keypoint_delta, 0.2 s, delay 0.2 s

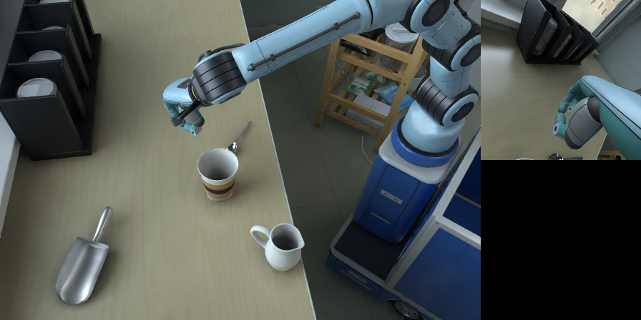R -118 757 674, 5 100 5, -69 0 72, 0, tips 21 45 128, 22 64 130, 8 52 88, -12 48 79, -25 46 71. Camera 873, 1 79 61, 100 -1 0

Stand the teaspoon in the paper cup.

R536505506516499489483499511t499483501i497520500m500500500r500500500l500500500
